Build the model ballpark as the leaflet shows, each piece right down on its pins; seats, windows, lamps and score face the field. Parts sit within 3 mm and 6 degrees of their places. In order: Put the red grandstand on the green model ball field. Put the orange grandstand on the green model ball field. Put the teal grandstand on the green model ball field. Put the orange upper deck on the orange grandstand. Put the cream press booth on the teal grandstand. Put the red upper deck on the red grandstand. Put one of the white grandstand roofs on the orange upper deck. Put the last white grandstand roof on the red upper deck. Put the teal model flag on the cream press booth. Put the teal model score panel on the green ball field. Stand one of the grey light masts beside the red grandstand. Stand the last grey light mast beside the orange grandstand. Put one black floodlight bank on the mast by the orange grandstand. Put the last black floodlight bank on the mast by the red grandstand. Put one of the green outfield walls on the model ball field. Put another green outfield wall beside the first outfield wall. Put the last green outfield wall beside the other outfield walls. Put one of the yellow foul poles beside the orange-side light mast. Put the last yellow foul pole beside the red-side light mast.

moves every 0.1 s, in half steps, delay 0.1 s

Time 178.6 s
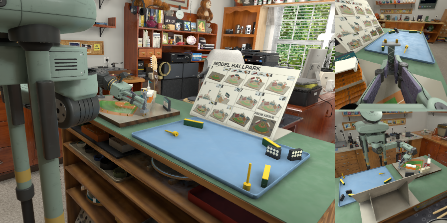C516 R477564514583532455453500412013e362545477

hold
hold
R500504500
R498508502
R498510502
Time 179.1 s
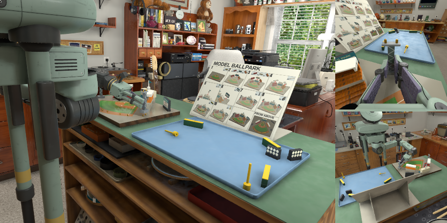C516 R477564515583533455453500412013e362542477

R500510500
R502510500
R500510500
R500512500
R500498500
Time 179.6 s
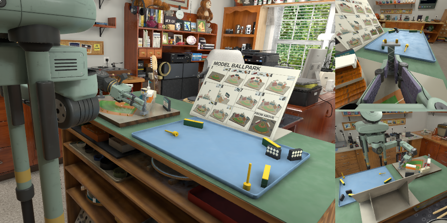C516 R476566515583532455453500412013e362543477

hold
hold
hold
hold
hold
hold
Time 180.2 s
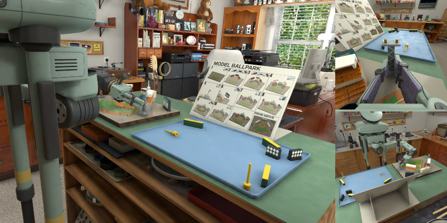C516 R476565515583533455453500412013e362543477

R498500500
R498502500
hold
R500504500
R500506500
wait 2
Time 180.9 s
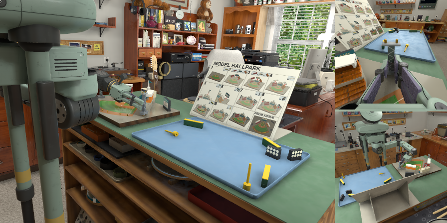C516 R476565515584532455453500412013e362544477

R502506500
R502504500
R504504499
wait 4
R504506499
hold
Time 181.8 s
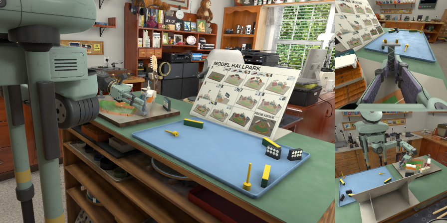C516 R476565515583532455453500412013e362544477

R505504497
hold
hold
R500502500
hold
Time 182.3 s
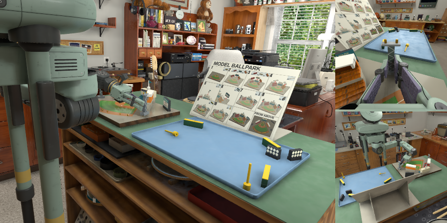C516 R477566514583533456453500412013e362543477

R498506500
R500508500
R500508500
R500506500
hold
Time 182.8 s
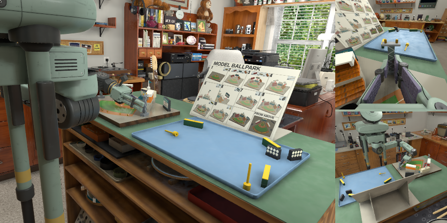C516 R477567514583533455453500412013e362545477

hold
R500500500
hold
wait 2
R500500500500500500513
hold
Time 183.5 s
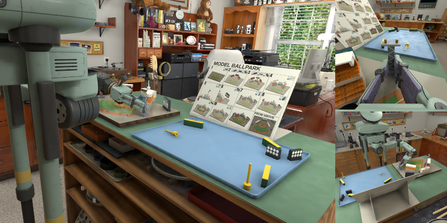C516 R477567514583533455453500412013e362544477

hold
hold
hold
hold
R495498503
R482496510
